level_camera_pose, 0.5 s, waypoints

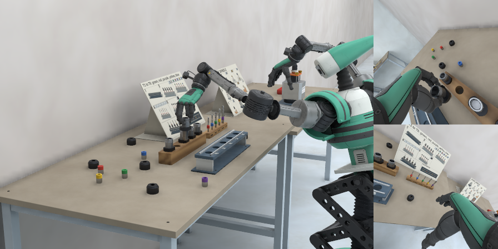R 425 417 2402, 0 100 0, -71 0 70, 96, tips 15 -12 123, 21 106 124, 4 106 125, -13 107 122, -28 104 102. L -4 512 2123, -1 100 0, 69 0 72, 23, tips 16 -27 124, 25 -66 125, 7 -65 125, -9 -41 58, -21 -40 52. Base. Camera 1473, 0 24 97, 100 0 0
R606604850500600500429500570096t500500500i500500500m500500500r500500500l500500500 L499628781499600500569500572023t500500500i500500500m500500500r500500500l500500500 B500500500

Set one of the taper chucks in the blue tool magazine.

L515626772499600500569500573008t503471489i497514495m499515493r499499499l500498498
